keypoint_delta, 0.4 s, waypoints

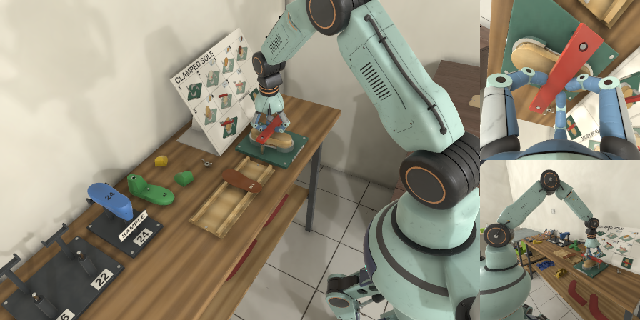R 47 728 926, 0 100 5, -85 -3 53, 26, tips 0 -28 133, 11 11 132, -15 11 131. Base. Camera 801, -5 68 73, 100 7 0

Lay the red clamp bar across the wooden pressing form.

R500514500487500508513500492t500515492i499487495m498491498 B499500500
